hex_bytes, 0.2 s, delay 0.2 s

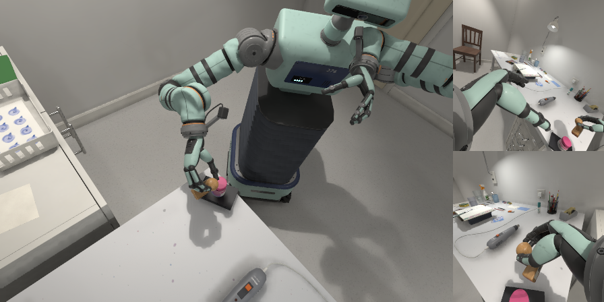R 36 560 302, 61 66 -43, -56 -3 -83, 23, tips 12 22 104, 18 58 105, 3 58 105. L 322 403 445, -78 42 -46, -50 2 87, 81, tips 13 10 103, 18 -89 104, 3 -89 105. Camera 719, 11 81 58, 99 -13 0

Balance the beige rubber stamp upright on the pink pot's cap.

8127257D47899A7847E4A800800800800800800800800800800800800800800800000800800800800800800800800800
